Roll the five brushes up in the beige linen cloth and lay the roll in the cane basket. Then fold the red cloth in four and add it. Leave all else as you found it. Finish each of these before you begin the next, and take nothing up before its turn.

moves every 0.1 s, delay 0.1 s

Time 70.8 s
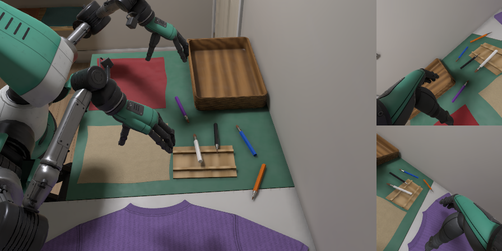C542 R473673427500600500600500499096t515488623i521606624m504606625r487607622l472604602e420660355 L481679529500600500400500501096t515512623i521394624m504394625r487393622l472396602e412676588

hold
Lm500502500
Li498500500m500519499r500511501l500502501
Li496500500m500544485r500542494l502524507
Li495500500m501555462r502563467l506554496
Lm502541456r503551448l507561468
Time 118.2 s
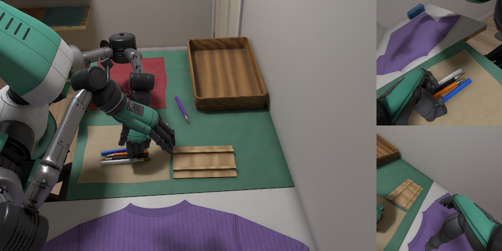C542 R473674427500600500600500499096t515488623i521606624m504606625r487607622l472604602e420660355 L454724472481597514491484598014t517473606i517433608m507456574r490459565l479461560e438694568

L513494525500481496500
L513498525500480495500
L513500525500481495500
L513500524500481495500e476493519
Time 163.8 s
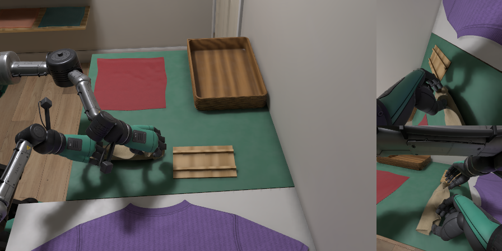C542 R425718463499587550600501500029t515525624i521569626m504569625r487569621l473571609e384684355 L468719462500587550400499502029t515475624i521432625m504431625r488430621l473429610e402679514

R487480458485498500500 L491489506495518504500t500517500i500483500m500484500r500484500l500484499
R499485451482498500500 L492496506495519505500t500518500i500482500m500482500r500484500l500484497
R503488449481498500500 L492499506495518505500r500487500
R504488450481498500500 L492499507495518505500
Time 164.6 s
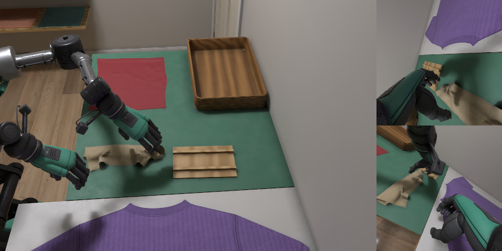C542 R420705424499600508600500505044t515517624i521576626m504576626r487577621l473578609e365679343 L462714466510594533416490553080t515501624i521406625m504406625r488406622l472405607e400680538

R501497487 L492499506495518505500
L492499507495518505500
L492500507495518505500
L493500506495518505500
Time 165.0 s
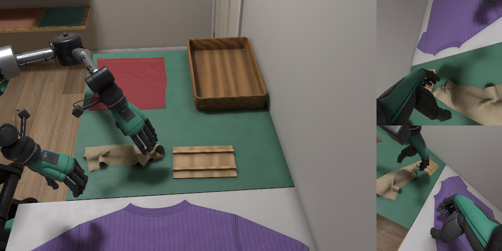C542 R421704418499600500600501505044t515517624i521576626m504576626r487577621l473578609e362679342 L459714468511596526431489571080t515501624i521406625m504406625r488406622l472405607e398683546

L493500506495519505500
L492499506495519505500
L492500507495518506500
L492500506495518506500
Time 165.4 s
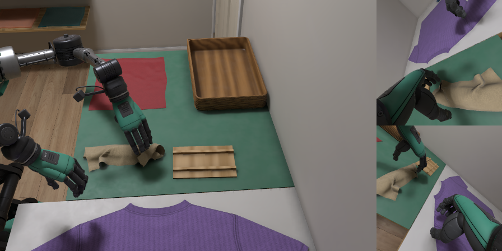C542 R421704418499600500600501505044t515517624i521576626m504576626r487577621l473578609e362679342 L456714470510598515455491589080t515501624i521406625m504406625r488406622l472405607e396687552

L493500506495518505500
L492501506495518505500
L492502507495519505500
L491503508495519505500e499507502
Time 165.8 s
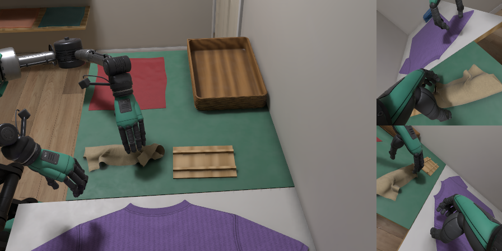C542 R421704418499600500600501505044t515517624i521576626m504576626r487577621l473578609e362679342 L452714472505600506479495598080t515501624i521406625m504406625r488406622l472405607e395691553

Re500497500 L491504507495517505500e499506502
L493504505497510503500
hold
L499500500500501500500
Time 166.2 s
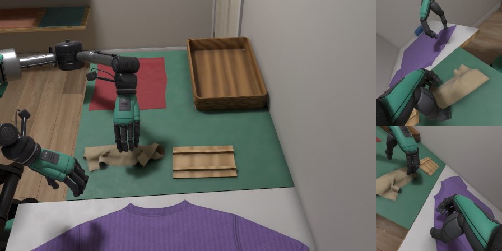C542 R421704418499600500600501505044t515517624i521576626m504576626r487577621l473578609e362679342 L449716474500600500498500600080t515501624i521406625m504406625r488406622l472405607e394694554

hold
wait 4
L500499500
L500499501
hold
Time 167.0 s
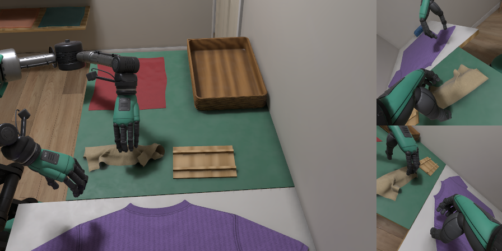C542 R421704418499600500600501505044t515517624i521576626m504576626r487577621l473578609e362679342 L449716474500600500499500600080t515501624i521406625m504406625r488406622l472405607e394694554

hold
hold
L499513495500498500500
L500525492500497500500
L500529493
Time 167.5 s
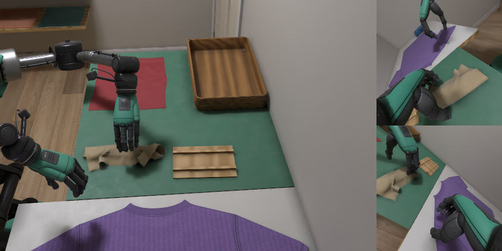C542 R421704418499600500600501505044t515517624i521576626m504576626r487577621l473578609e362679342 L449717474501600500498500600080t515501624i521406625m504406625r488406622l472405607e394694554

L500521497500499500500
L499512499
hold
hold
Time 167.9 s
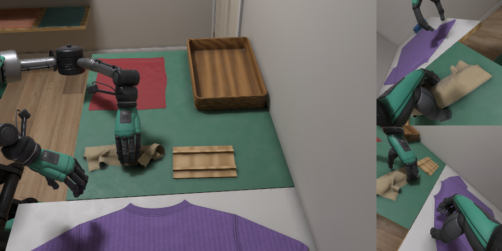C542 R421704418499600500600501505044t515517624i521576626m504576626r487577621l473578609e362679342 L449726472500600500496500600080t515501624i521406625m504406625r488406622l472405607e394699554

Lt500498500i500503500m500503500r500503500l500510502
Lt500495500i500505500m500505500r500505500l500512502
Li500505500m500505500r500505500l500510502
Lt500496500i500505500m500505500r500505500l500507501
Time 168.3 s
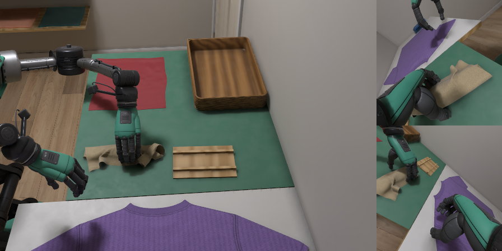C542 R421704418499600500600501505044t515517624i521576626m504576626r487577621l473578609e362679342 L449726472500600500496500600073t515498624i521410625m504410625r488409622l472415609e393699554

Lt500496500i500505500m500505500r500505500l500506500
Lt500496500i500505500m500505500r500505500
Lt500496500i500505500m500505500r500505500l500504500
Lt500496500i500505500m500505500r500505500l500505500
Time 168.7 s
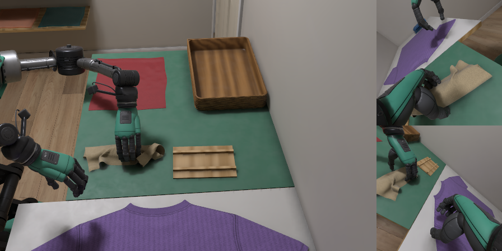C542 R421704418499600500600501505044t515517624i521576626m504576626r487577621l473578609e362679342 L449726472500600500496500600064t515494624i521415625m504415625r488414622l472422609e393699554

Lt500496500i500505500m500505500r500505500l500506500
Lt500495500i500505500m500505500r500505500l500505500
Lt500495500i500505500m500505500r500505500l500505500
Lt500495500i500505500m500505500r500505500l500505500
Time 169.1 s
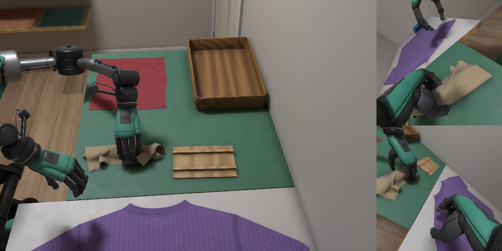C542 R421704418499600500600501505044t515517624i521576626m504576626r487577621l473578609e362679342 L449726472500600500496500600051t515488624i521422625m504421625r488421622l472428609e393699554

Lt500495500i500505500m500505500r500505500l500505500
Lt500495500i500505500m500505500r500505500l500505500
Lt500495500i500505500m500505500r500505500l500505500
Lt500495500i500505500m500505500r500505500l500505500
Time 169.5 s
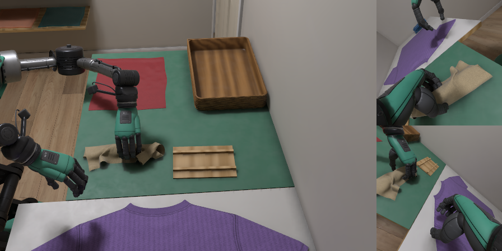C542 R421704418499600500600501505044t515517624i521576626m504576626r487577621l473578609e362679342 L449726472500600500496500600042t515484625i521427625m504427625r488428622l472435609e394699554

Lt500494500i500506500m500505500r500505500l500505500
Lt500493500i500506500m500505500r500505500l501505500
Lt500493500i500506500m500506500r500505500l501505500
Lt500497500i500507500m500506500r500505500l500505500
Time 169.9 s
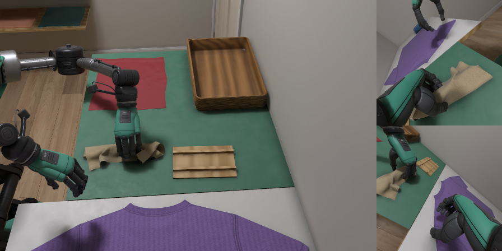C542 R421704418499600500600501505044t515517624i521576626m504576626r487577621l473578609e362679342 L449726472501600500496500600036t515482625i521431626m504430626r488433622l472441609e394698554

Li500508499m500507499r500506500l500505500
Li500509499m500507499r500506500l500505500
Li500505499m500507499r500506500l500505500
Lm500506499r500506500l500505500
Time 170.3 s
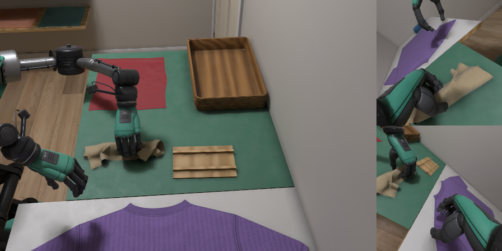C542 R421704418499600500600501505044t515517624i521576626m504576626r487577621l473578609e362679342 L449726472500600500496500600029t515482625i521438626m504437625r488440622l472447609e394698554

Lm500505500r500506500
Lt500498499m500505500r500506499
Lm500505500r500507499
Lm500506499r500506499
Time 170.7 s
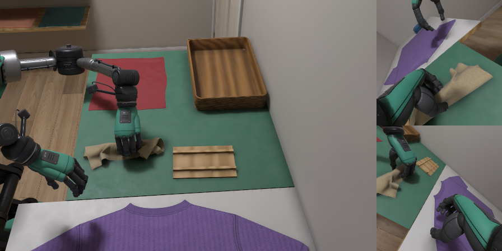C542 R421704418499600500600501505044t515517624i521576626m504576626r487577621l473578609e362679342 L449726472500600500496500600028t515482625i521439625m504440626r487446622l472451609e394698554

Lm500507499r500506500
Lm500507499
Lm500507499
Lt500491500i500502500m500503499r501498499l500496500
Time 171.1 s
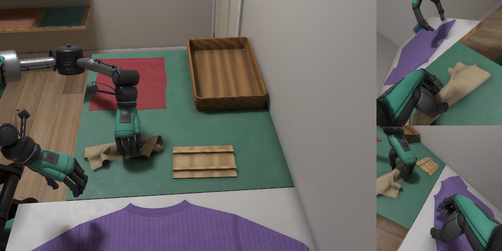C542 R421704418499600500600501505044t515517624i521576626m504576626r487577621l473578609e362679342 L449726472501600500496500600027t515484625i521439625m504444627r487450623l472451609e394698554

Lt500485499i500505499m501504498l500495500
Lt500485498r500499499l500496500
Lt500485498i500505499m501506498r500502500l500499500
Li500505499m500507498r500503500l500502500
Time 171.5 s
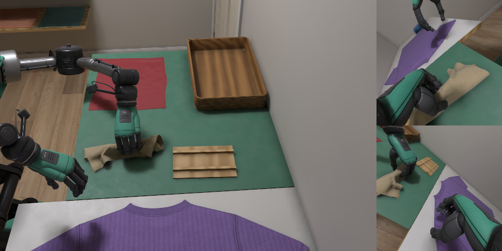C542 R421704418500600500600500505044t515517624i521576626m504576626r487577621l473578609e362679342 L449725472501600500496500600018t515476624i521442625m504444627r487448622l472447609e394698554

Lt500489498
Lt500488498i500504499m500508497r500502499l500502500
Lt501486497i500505499m501509497r500502500l500502500
Lt501485497
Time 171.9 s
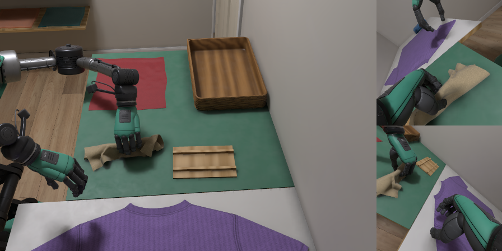C542 R421704418499600500600501505044t515517624i521576626m504576626r487577621l473578609e362679342 L449725472501600500496500600014t515474624i521445625m503445627r487451622l472449609e394698554

Lt501484496i500506498m501509497r500502500
Lt501482496i499507498m501509497
Lm501510496
Lt501481495
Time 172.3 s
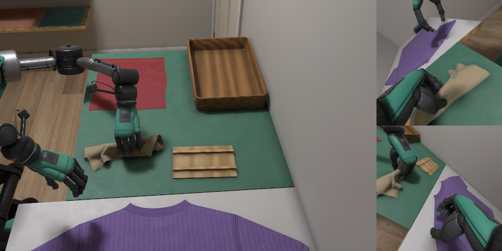C542 R421704418499600500600501505044t515517624i521576626m504576626r487577621l473578609e362679342 L449725472501600500496500600013t516474625i521446625m504447627r487452622l472451609e394698554

Li500508497m500510496
hold
Lt501480495
hold
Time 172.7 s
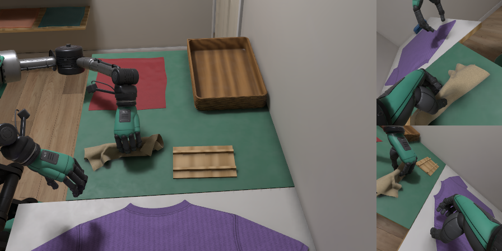C542 R421704418500600500600500505044t515517624i521576626m504576626r487577621l473578609e362679342 L449725472501600500496500600011t516474625i521447625m503449627r487452622l472451609e394698554

Li499508497
hold
hold
hold
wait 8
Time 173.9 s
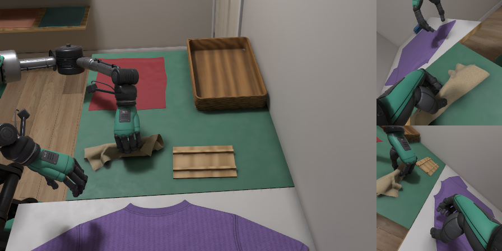C542 R421704418500600500600500505044t515517624i521576626m504576626r487577621l473578609e362679342 L449725472501600500496500600011t516474625i521447625m503449627r487452622l472451609e394698554

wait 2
L501504501
L501501501
L501498501i500509497
L500494501
L500487500t500480495
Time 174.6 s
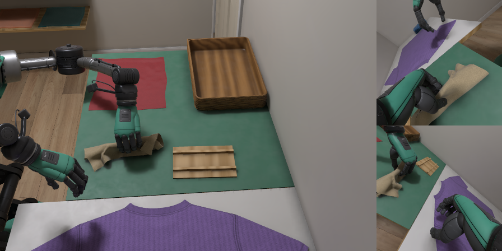C542 R421704418499600500600501505044t515517624i521576626m504576626r487577621l473578609e362679342 L449725472500600500496500600011t516473625i521446626m503449627r487452622l472451609e394698554

L500480500
L500474499
L499470500e503483497
L500463500
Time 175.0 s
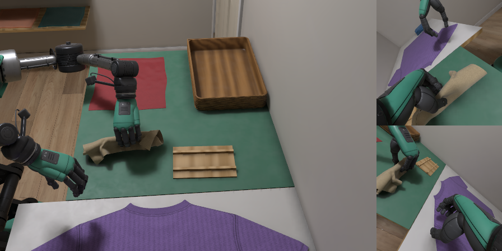C542 R421704418499600500600500505044t515517624i521576626m504576626r487577621l473578609e362679342 L449716472500600500496500600011t516473625i521446626m503449627r487452622l472451609e395695553

L500459501
L500456500
L500457499i499510497
L500471499
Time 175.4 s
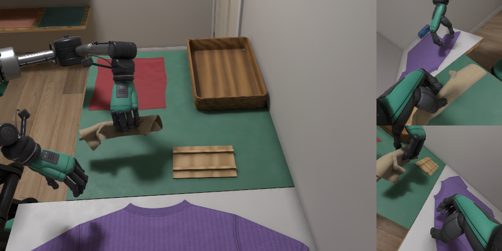C542 R421704418499600500600501505044t515517624i521576626m504576626r487577621l473578609e362678342 L450700472500600500496500600011t516473625i521446626m503449627r487452622l472451609e396687550

Lt500479494
hold
L500501501i499511496
hold
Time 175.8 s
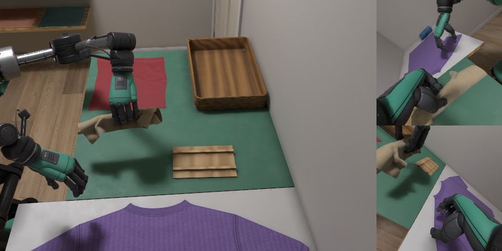C542 R421704418499600500600501505044t515517624i521576626m504576626r487577621l473578609e362678342 L449695472500600500496500600010t516473625i522446626m503449627r487452622l472451609e397684548

hold
hold
hold
hold
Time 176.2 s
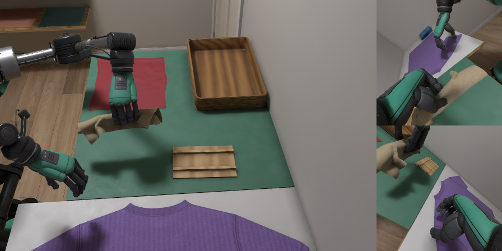C542 R421704418499600500600501505044t515517624i521576626m504576626r487577621l473578609e362678342 L449695472500600500496500600010t517473625i522446626m503449627r487452622l472451609e397684548

B502501500
B506505500
B513511500
B520517500
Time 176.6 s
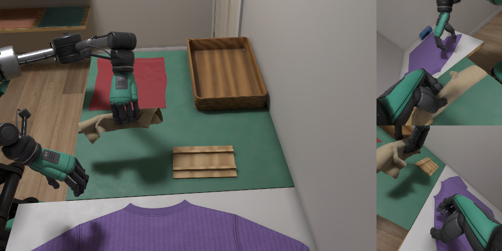C542 R422704419500600501600500505044t515517624i521576626m504576626r487577621l473578609e363678343 L450695472500600500496500600010t517473625i522446626m503449627r487452622l472451609e398684549

R502500503499500500500 B527522500
B531525500
B534528500
B536529500
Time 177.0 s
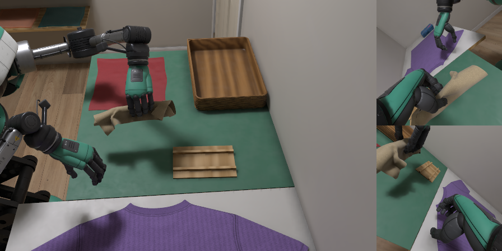C542 R433704429500600500600500505044t515517624i521576626m504576626r487577621l473578609e372678351 L461695482500600500496500600010t517473625i522446626m503449627r487452622l472451609e407684558

B537530500
B536529500
B533528501
B530524501
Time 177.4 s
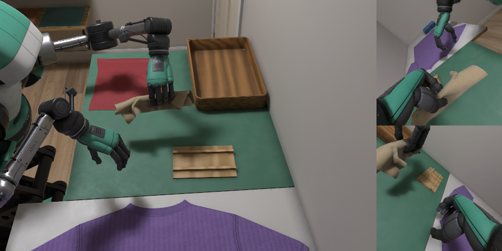C542 R447704442500600500600500505044t515517624i521576626m504576626r487577621l473578609e386678364 L475695495500600500496500600010t517473625i522446626m503449627r487452622l472451609e421684570

B525520500
B519515500
B512510500
hold
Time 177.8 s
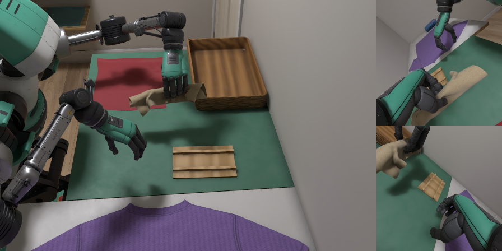C542 R456704450499600500600501505044t515517624i521576626m504576626r487577621l473578609e396678373 L484696504500600500496500600010t517473625i522446626m503449627r487452622l472451609e431684579

hold
hold
hold
hold
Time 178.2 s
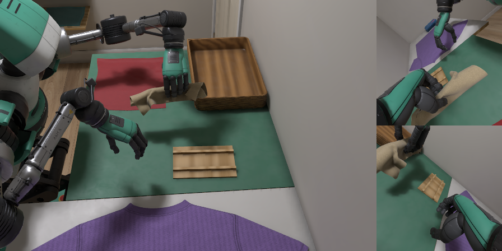C542 R456704450500600500600500505044t515517624i521576626m504576626r487577621l473578609e397678374 L484695504500600500496500600010t517473625i522446626m503449627r487452622l472451609e432684580

hold
hold
hold
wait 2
L503499512499492499500
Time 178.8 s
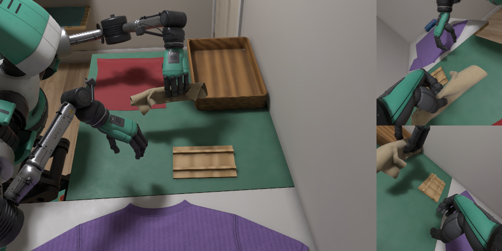C542 R456704450500600500600500505044t515517624i521576626m504576626r487577621l473578609e397678374 L484695504500600500496500600010t517473625i522446626m503449627r487452622l472451609e432684581

L507499523498484498500
L509499531497480497500
L509498531497480496500
L509498530497480497500
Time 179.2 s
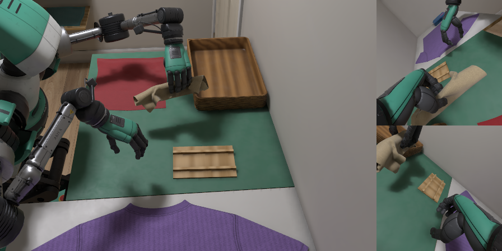C542 R456704451500600500600500505044t515517624i521576626m504576626r487577621l473578609e397678374 L487695511503600498479503598010t517473625i522446626m503449627r487452622l472451609e428685588

L509498530497480497500
L509499530498479497500
L509499530498479497500e482498523
L509499529498480497500
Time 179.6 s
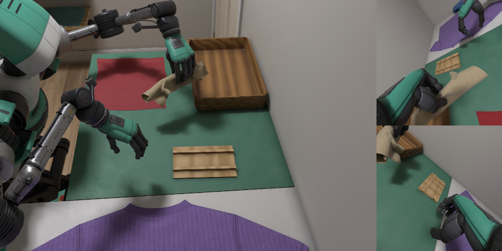C542 R456704450500600500600500505044t515517624i521576626m504576626r487577621l473578609e397678374 L491695523508600496453508588010t516473625i522446626m503449627r487452622l472451609e421687598

L509499530497480497500
L509498530497480496500
L509498530497480496500
L509498529498480497500
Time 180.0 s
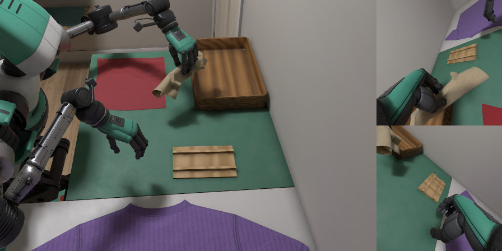C542 R456704450500600500600500505044t515517624i521576626m504576626r487577621l473578609e397678374 L495694535514599495431514571010t515473625i522446626m503449627r487452622l472451609e414687606

L509499529498479497500
L511499529498479497500
L512500530497480497500
L516501530497480497500
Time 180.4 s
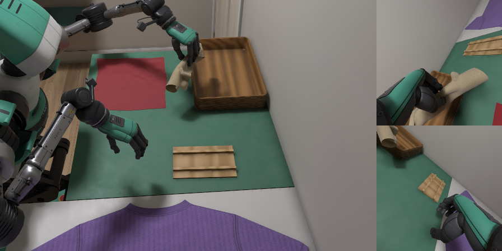C542 R456704450500600500600500505044t515517624i521576626m504576626r487577621l473578609e397678374 L499694547520598496414519548005t515470625i522447626m503452626r487452622l472451609e409687611

L519502530498480496500e494498504
L526504530498480496500
L533506531498480497500
L542512528497482498500
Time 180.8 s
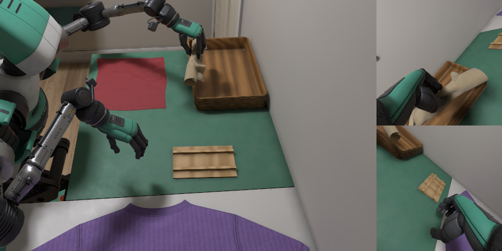C542 R456704451500600500600500505044t515517624i521576626m504576626r487577621l473578609e397678374 L507695560525597498406525522005t515470625i522447626m503452626r487452622l472451609e407687612

L549515525498484497500
L551518521499487497500
L549519518499489498500e524502476
L542522512499493499500
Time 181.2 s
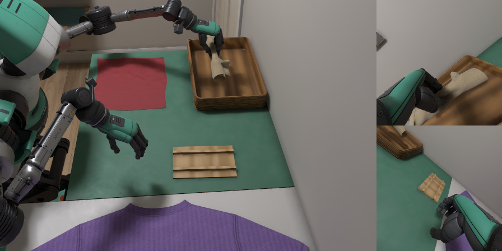C542 R456704451500600500600500505044t515517624i521576626m504576626r487577621l473578609e397678374 L522699570528596501404528501005t515470625i522447626m503452626r487452622l472451609e414689606

L535524507500496499500
L529527503
L526528502
L521525501500500499500
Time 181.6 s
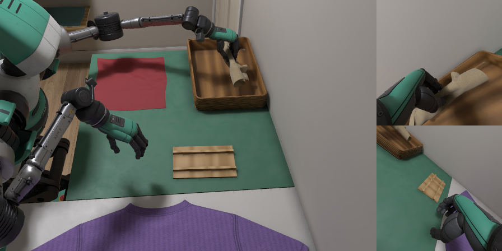C542 R456704450500600500600500505044t515517624i521576626m504576626r487577621l473578609e397678374 L540710575528596503404528492005t515470625i522447626m503452626r487452622l472451609e423690596

L516521500
L513518500
L511518500
L507511500
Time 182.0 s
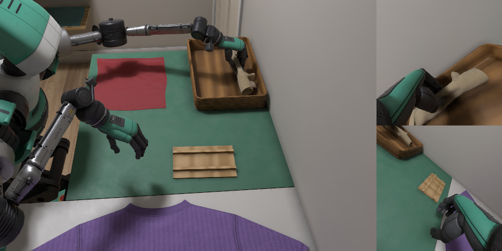C542 R456704450500600500600500505044t515517624i521576626m504576626r487577621l473578609e397678374 L547719575529596502405529492005t515470625i522447626m503452626r487452622l472451609e427693590

Lt502483495i498509496
L500503500t501490497i499501498m500497499r500494500l498494501
Lt500504499i500488500m500483500r499480502l498484502
Lt500514500i500480500m501475500r499471501l500474500
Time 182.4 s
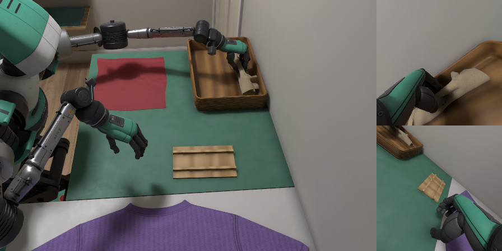C542 R456704450500600500600500505044t515517624i521576626m504576626r487577621l473578609e397678374 L549721575529596503405530492005t515469624i521447626m503451626r487451622l472449610e428693588

Lt500518501i500477500m501480500r500480499
Lt500512501i500485500m501487500r502491498l502489499
Lm500493499r501496498l502493499
Li500499500
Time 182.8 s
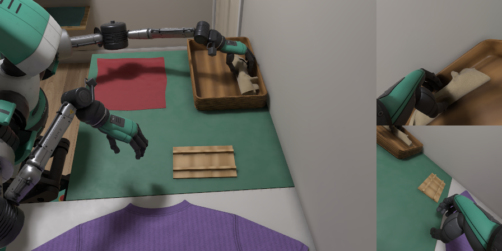C542 R456704450500600500600500505044t515517624i521576626m504576626r487577621l473578609e397678374 L549722575529596503405529492043t515483625i521424626m504426626r487425622l471425610e428694588

Lm500498500
Lr500499500l500499500
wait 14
L498488500i500499500m500499500r500499500l500499500
L496476500
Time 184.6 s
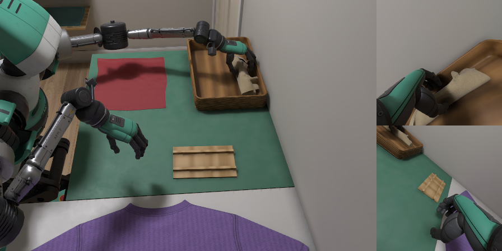C542 R456704450500600500600500505044t515517624i521576626m504576626r487577621l473578609e397678374 L549722575529596503405529492047t515484625i521423626m504422626r487422621l473420609e428694588

L491466499
L484465499e492486515
L472461498
L462460496500500501500
